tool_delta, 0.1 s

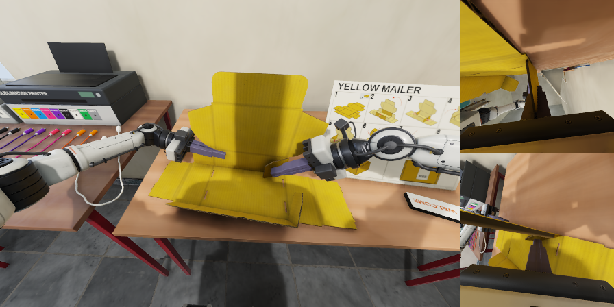R 142 365 316, -66 69 31, 71 70 -4, 0. L -26 348 382, 97 17 -17, 17 -1 98, 3. Base. Camera 415, 0 67 74, 100 0 0

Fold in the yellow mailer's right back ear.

R487495461500500500501 L504500501500500500497 B500500500
